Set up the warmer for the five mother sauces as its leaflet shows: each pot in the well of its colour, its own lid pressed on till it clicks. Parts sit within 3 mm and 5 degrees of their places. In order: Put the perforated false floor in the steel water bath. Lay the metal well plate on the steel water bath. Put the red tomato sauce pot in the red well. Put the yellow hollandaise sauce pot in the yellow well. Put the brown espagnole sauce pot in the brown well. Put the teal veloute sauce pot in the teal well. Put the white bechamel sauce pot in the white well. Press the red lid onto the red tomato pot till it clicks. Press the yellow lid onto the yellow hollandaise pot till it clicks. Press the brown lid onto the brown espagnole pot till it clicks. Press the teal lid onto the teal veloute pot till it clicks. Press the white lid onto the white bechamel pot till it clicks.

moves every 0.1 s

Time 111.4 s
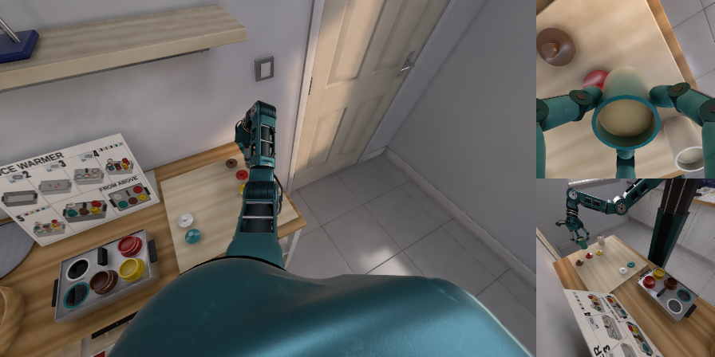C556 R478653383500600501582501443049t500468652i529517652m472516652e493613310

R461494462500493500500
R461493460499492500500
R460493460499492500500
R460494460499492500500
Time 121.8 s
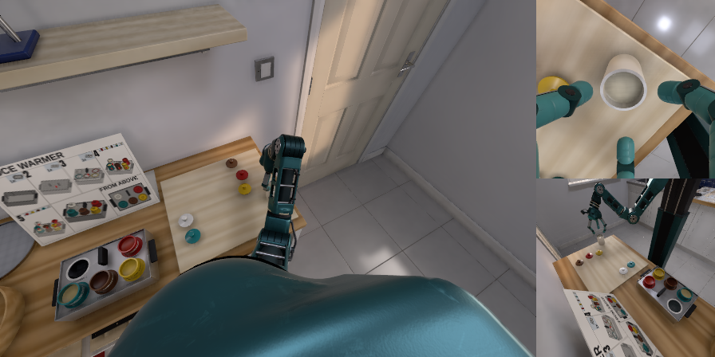C556 R503653353500600500550500413067t500458652i536521652m464521652e502635286

hold
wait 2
R499500500
hold
hold
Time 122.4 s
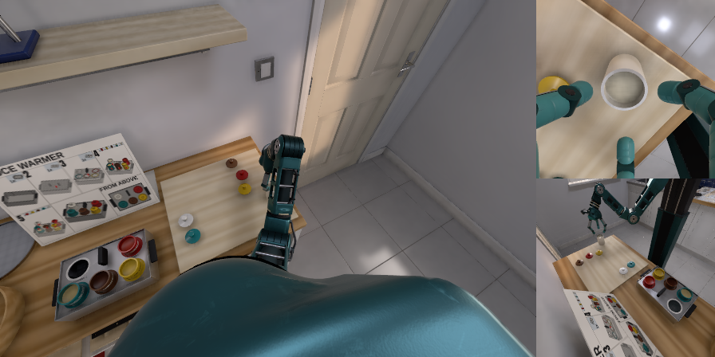C556 R503653353500600500550500413067t500458652i536521652m464521652e502635286

hold
R499508500
R499516500
R500526500
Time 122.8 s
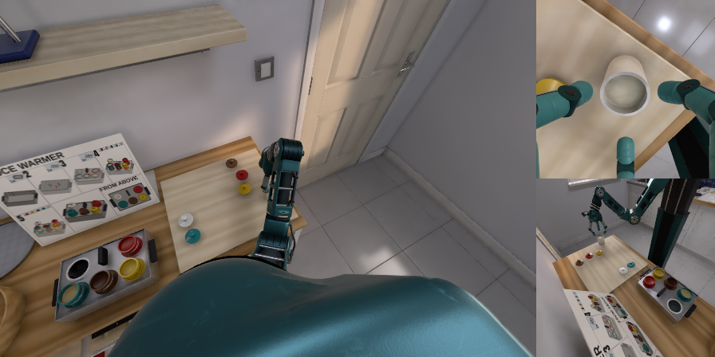C556 R503657353500600500550500413067t500458652i536521652m464521652e501636285

R500530501500501500500
R500528500
R500519500
R500510499
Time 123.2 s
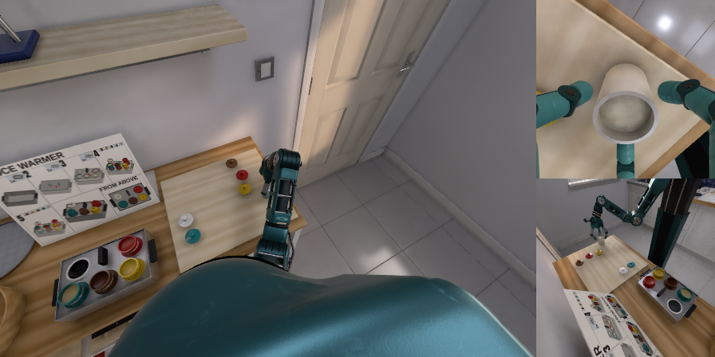C556 R503667354500600500549500413067t500458652i536521652m464521652e500639280

hold
R500500500
hold
Rt500502500i498499500m502499500
Rt500505500i496498500m504498500
hold
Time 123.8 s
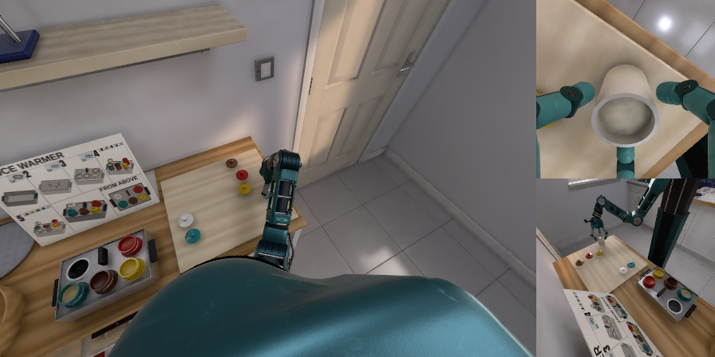C556 R503668353500600500549500413062t500461652i534520652m466520652e500639280

Rt500504500i496498500m504498500
Rt500504500i496498500m504498500
Rt500504500i496498500m504498500
Rt500504500i496498500m504498500
Rt500499500i501500500m504498500
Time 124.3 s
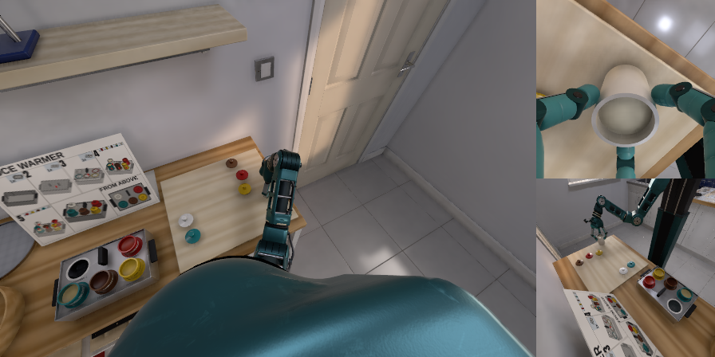C556 R503668353500600500549500413054t500464653i531518653m471517653e500639280

Rt500505499i493496498m506496498
Rt500516495i480488492m519489492
Rt500527489i468481483m530483483
Rt500529488i466480481m533481481
R500499500t500528488
R500494500
R500487500
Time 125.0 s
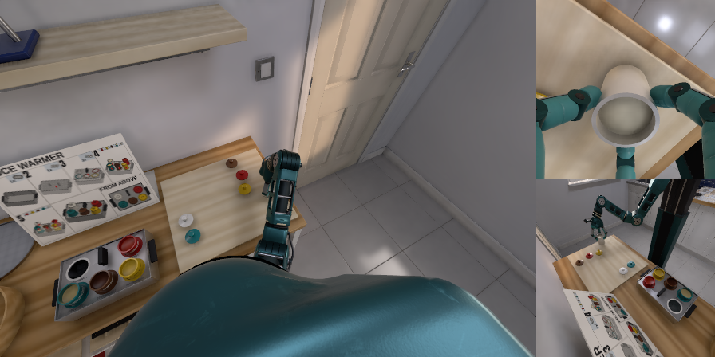C556 R503667353500600500549500413049t500467652i529517652m473516651e500639280

R500476500
R500468500
R500470500
R500479500
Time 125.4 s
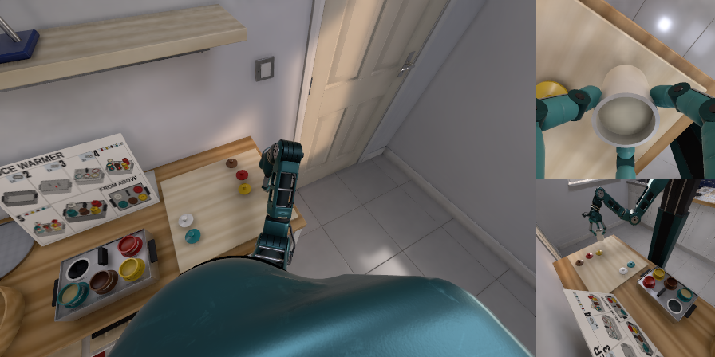C556 R503656353500600500549500413049t500467652i529517652m473516651e501636284

R500490500
R500496500
hold
hold
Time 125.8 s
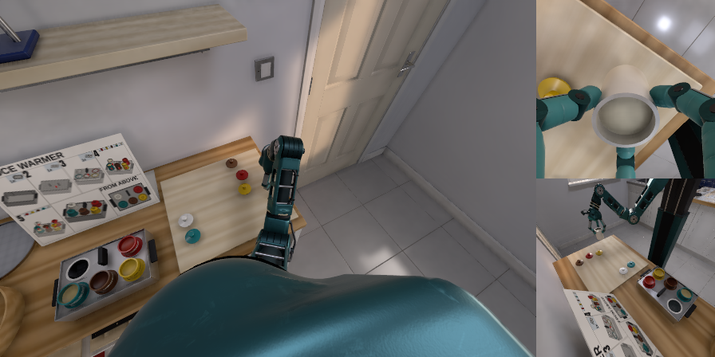C556 R503654353500600500549500413049t500467652i529517652m473516651e501635286

R492499496500498500500
R483497492500495500500
R469495485500491500500
R457494480500487500500
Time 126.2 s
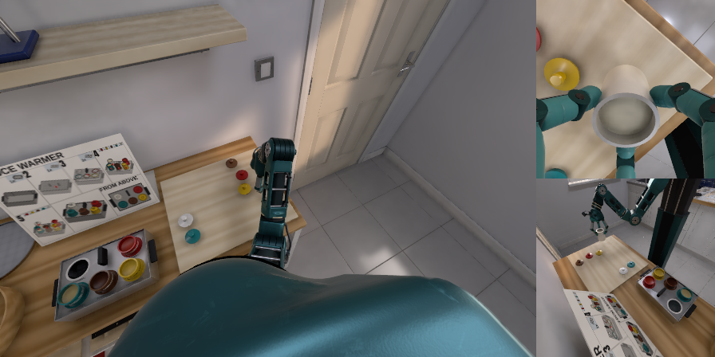C556 R494653349500600500557500418049t500467652i529517652m473516651e498636284

R450493476500485500500
R449493475500485500500
R449493475500485501500
R449493476499485501500
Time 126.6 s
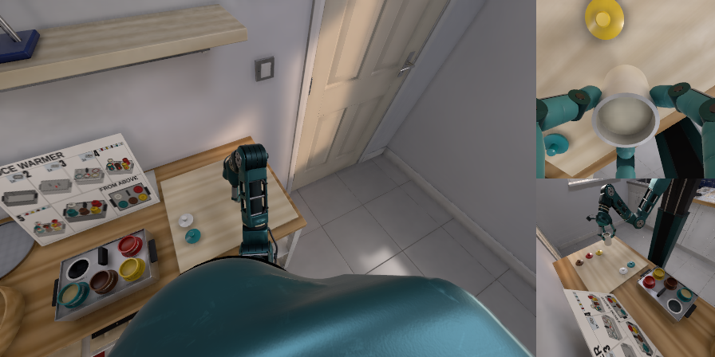C556 R473650339500600501573500432049t500467652i529517652m473516651e490639280

R449493476499485500500
R448493476500485500500
R448494475500484501500
R449494475500484501500
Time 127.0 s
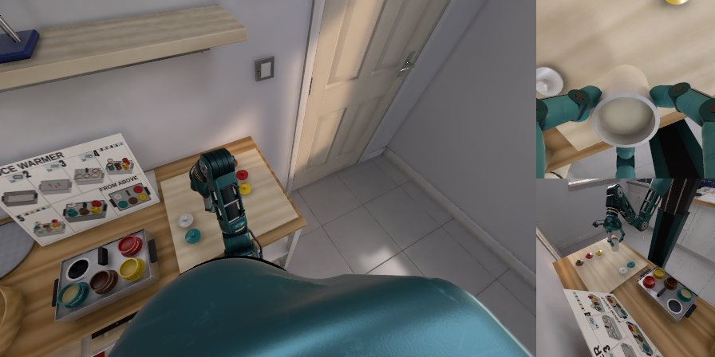C556 R451648329500600501587500450049t500467652i529517652m473516651e481639278

R450494476500485501500
R449494476500485501500
R448495476500485500500
R448495476500485500500i467479481m532482482
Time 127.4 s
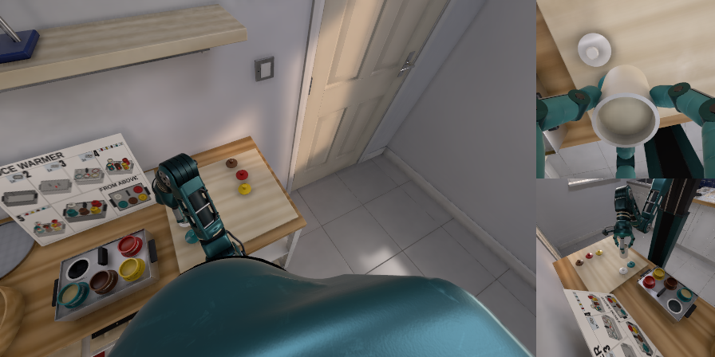C556 R429646319501600501596500470049t500467652i529517652m473516651e471638276

R449496475499485501500
R449496475499485501500
R449496475500485501500
R449496476501485501500i467479481
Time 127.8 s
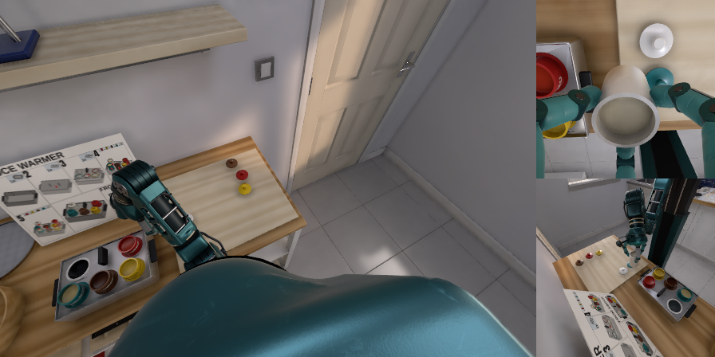C556 R408645308500600501600500492049t500467652i529517652m473516651e460635275

R449497476500485501500i467479481
R448498476500485501500i467479480
R449498476500485501500i467479480
R449498476500485501500i467479481
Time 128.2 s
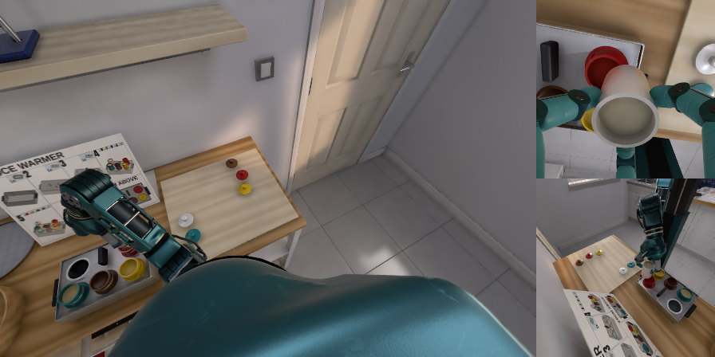C556 R386644298500600501599500514049t500467652i529517652m473516651e448629272

R449498476500485501500i467479481
R449499476500485501500i467479481
R449499476500484501500i467479481
R449499476500484501500i467479481
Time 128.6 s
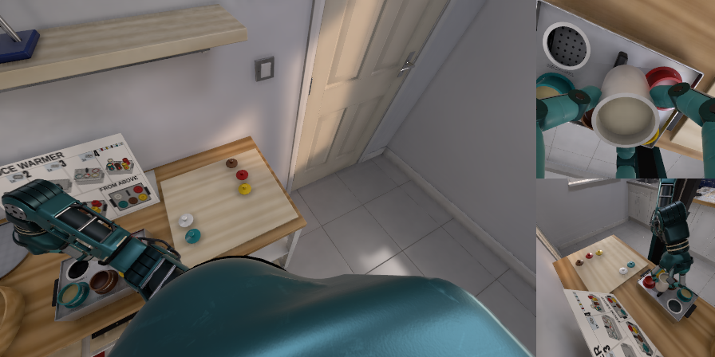C556 R365644288500600501593500536049t500467652i529517652m473516651e435620269

R450499477500486501500i467479481
R453501478500488501500i467479481
R464503484500492502500i467479481
R477504490i467479481
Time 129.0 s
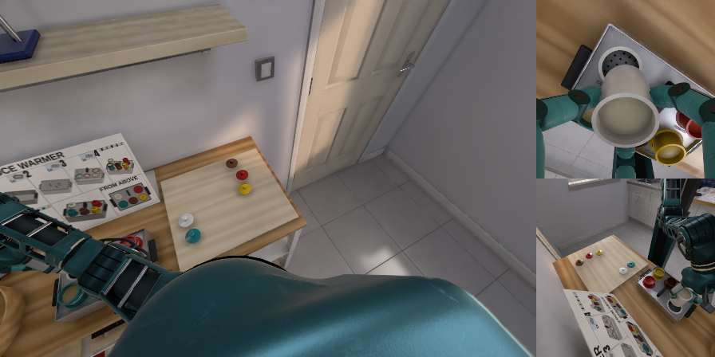C556 R348646280500600501587500549049t500467652i529517652m473516651e424607266

R490502497i467479481
R497500500i467479481
Ri467479481m532482483
Ri467479481m532482483
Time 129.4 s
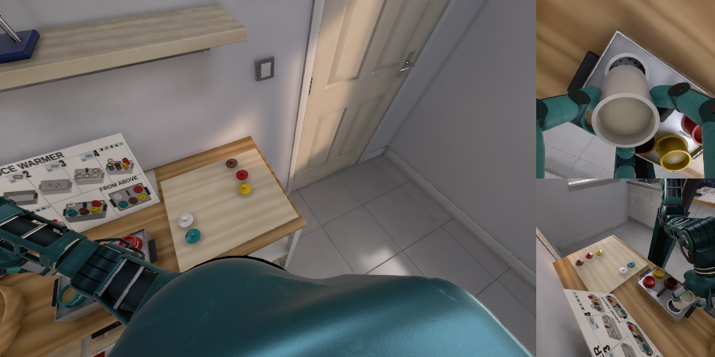C556 R346646279499600501587501549049t500467652i529517652m473516651e422605266

Ri467479481m532482483
Ri467479481
R501498500i467479481
Ri467479481
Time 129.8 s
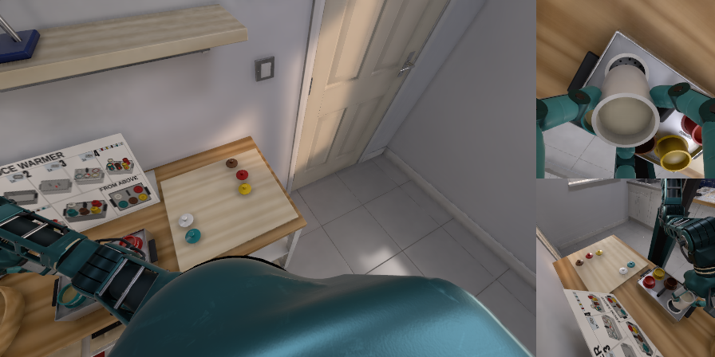C556 R346646279498600501587501549049t500467652i529517652m473516652e422605266

Ri467479481
Ri467479481
Ri467479481
Ri467479481
R501503500i467479481
R501511501500500499500i467479481m532482483
R501518501i467479481m532482483
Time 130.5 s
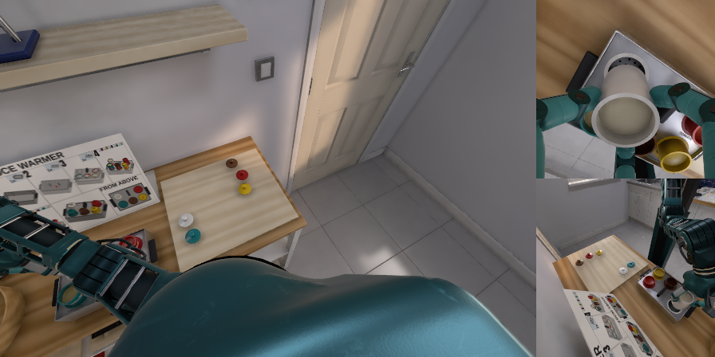C556 R346648279499600501587501549049t500467652i529517652m473516652e423606266

R501522500i467479481m532482483
R501521500i467479481
R501518500i467478481m532482482
R500517500i467478481m532482482
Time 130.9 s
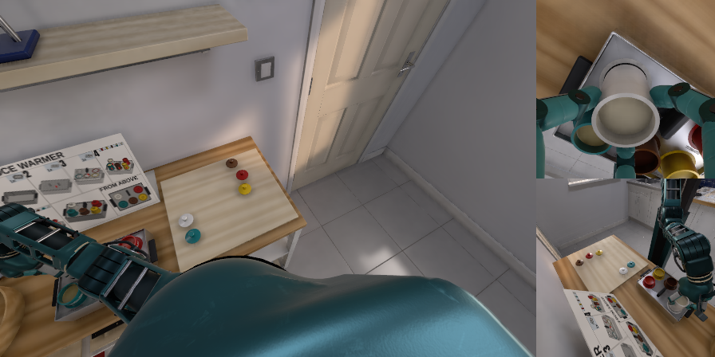C556 R346657280500600500587500549049t500467652i529517652m473516652e424608265

R501523500i467478481m532482483
R501525500i467478481m532483483
R500522500i467478481
R500513500i468478481
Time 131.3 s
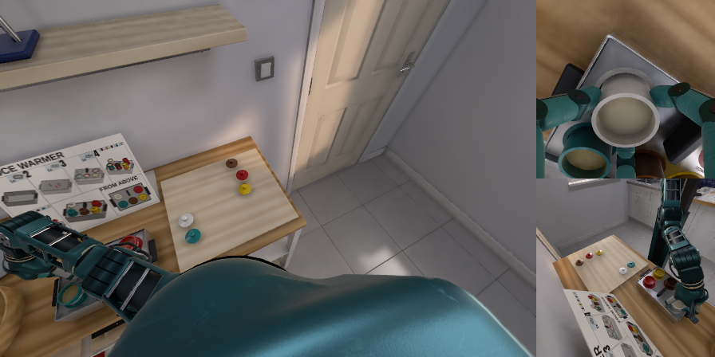C556 R346666280500600501587500549049t500467652i529517652m473516652e424609265

R500505500i468478481
Ri468478481
Ri468478481
Ri468478481
R500500500t500514495i482488493m517491493
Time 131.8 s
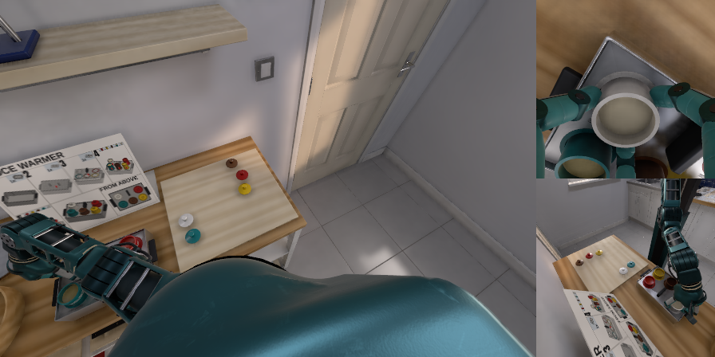C556 R346668280499600501587500549050t500466652i529517652m472516652e424609265

Rt500499500i499500500m501500500
Ri501500500m499500500
Rt500499500i501501500m499501500
Rt500499500i501501500m499501500
Rt500498500i502501500m498501500
Rt500497500i502501500m498501500
Rt500498500
Ri501501500m497502500
hold
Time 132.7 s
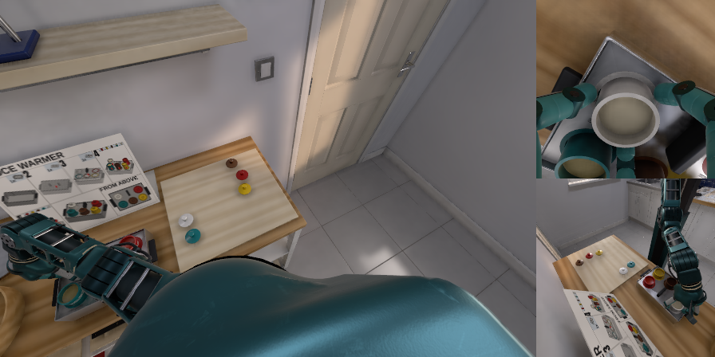C556 R346668280499600501587500549059t500462652i533519652m468518652e424609265

R500495500t500499500
R500487500
R503478502t500505500i495497500m505497500
R507470505500502500500t500511500i490494500m510494500
